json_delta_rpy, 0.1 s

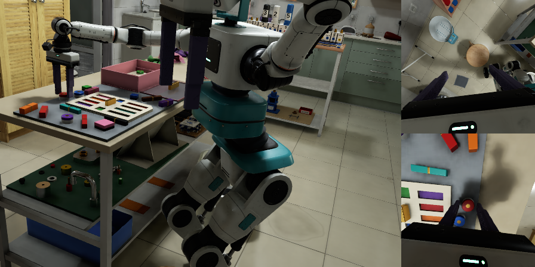R 548 -432 38, 0 0 -100, 64 -77 0, 53. L 406 472 324, 0 0 -100, 0 -100 0, 128. Base. Camera 629 1069 508, -39 -84 -38, -92 38 10

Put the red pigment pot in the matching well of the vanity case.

{"right": {"position": {"x": -0.1, "y": -0.2, "z": -0.6}}}
